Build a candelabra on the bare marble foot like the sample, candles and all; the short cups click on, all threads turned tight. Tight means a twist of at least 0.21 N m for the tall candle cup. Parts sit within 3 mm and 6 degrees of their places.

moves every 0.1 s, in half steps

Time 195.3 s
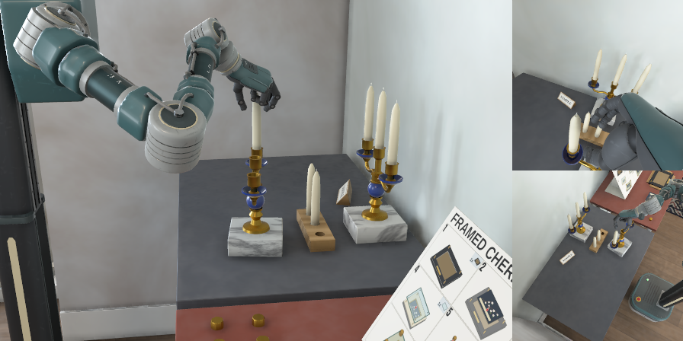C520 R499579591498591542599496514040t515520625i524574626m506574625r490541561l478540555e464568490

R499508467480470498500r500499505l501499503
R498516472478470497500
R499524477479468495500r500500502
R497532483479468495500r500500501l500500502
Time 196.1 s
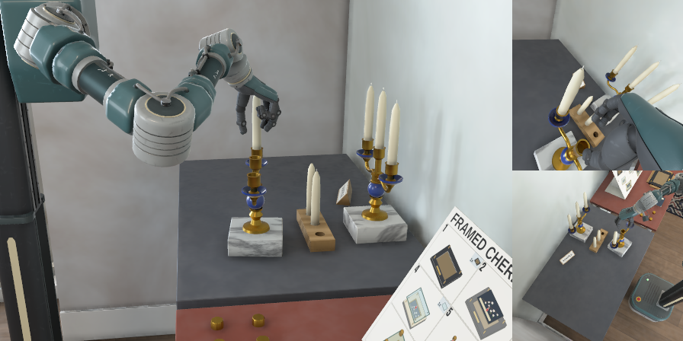C520 R499590580494599511583499556042t515518625i524576626m506575625r490540566l479538559e461563483

R495548494482470490500
R495546497487478491500
R496538499492486494500
R496522502495492497500
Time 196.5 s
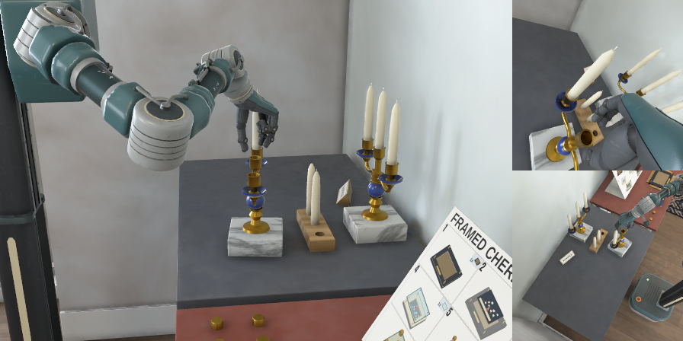C520 R499599578499600501572500569042t515518625i524576626m506575625r490540566l479538559e460565482

R497508500
hold
hold
hold
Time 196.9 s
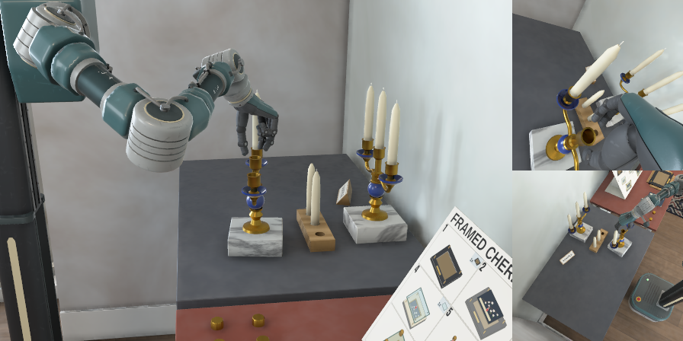C520 R499600578500600500571500570042t515518625i524576626m506575625r490540566l479538559e459565482

R501518506t500502500i500499500e498502499
R504538508t500506499i499497500m500498500l500501500e496510502
R504544508t500503500i500497500
R500534503t500504499
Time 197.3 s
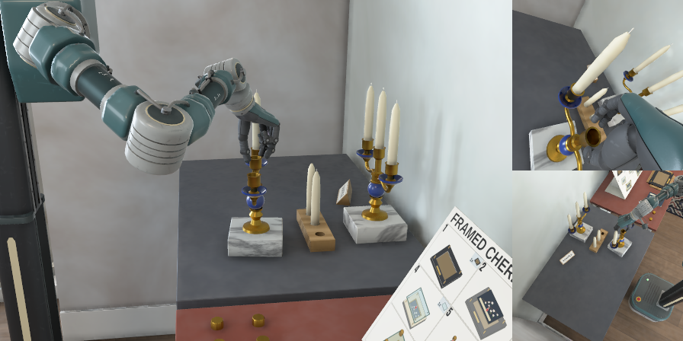C520 R500605579500600500571501570038t515521624i524574626m506574625r490540566l479539559e459567483

R497520500t500509498i500495499m500496499r500500498l500500498
Rt500501500i500499500m500498500r500500501l501500500
Rt500498500r500500501
Rt500497501r500500501l500500501
